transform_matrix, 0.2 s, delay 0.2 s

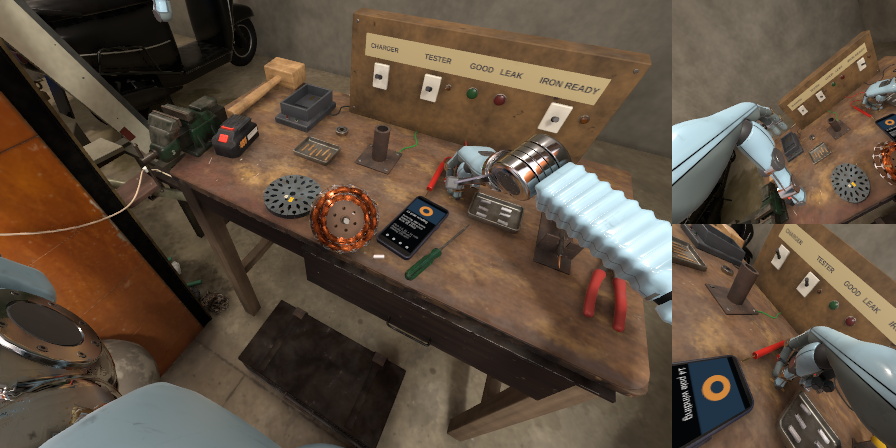R 705 52 775, -1 -1 -100, 91 42 -2, 0, tips 16 76 126, 25 91 127, 7 93 127, -9 63 71, -20 60 62. L 458 385 1133, 0 0 -100, -100 0 0, 108, tips 16 -23 126, 25 -155 127, 6 -155 127, -11 -156 122, -28 -156 103. Camera 156 39 1223, 56 32 -76, 50 -87 0
right matrix: -0.417 0.909 -0.014 0.705 0.909 0.417 -0.006 0.052 0.001 -0.016 -1.000 0.775; gripper: 0.000; thumb: 0.016 0.076 0.126; index: 0.025 0.091 0.127; middle: 0.007 0.093 0.127; ring: -0.009 0.063 0.071; little: -0.020 0.060 0.062
left matrix: 0.000 -1.000 -0.003 0.458 -1.000 0.000 -0.001 0.385 0.001 0.003 -1.000 1.133; gripper: 0.108; thumb: 0.016 -0.023 0.126; index: 0.025 -0.155 0.127; middle: 0.006 -0.155 0.127; ring: -0.011 -0.156 0.122; little: -0.028 -0.156 0.103

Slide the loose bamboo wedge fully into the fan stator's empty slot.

right matrix: -0.418 0.909 -0.015 0.698 0.909 0.417 -0.007 0.049 0.000 -0.017 -1.000 0.773; gripper: 0.002; thumb: 0.016 0.075 0.126; middle: 0.007 0.091 0.126; ring: -0.010 0.063 0.071; little: -0.020 0.061 0.062
left matrix: 0.000 -1.000 -0.004 0.459 -1.000 0.000 -0.001 0.385 0.001 0.004 -1.000 1.132
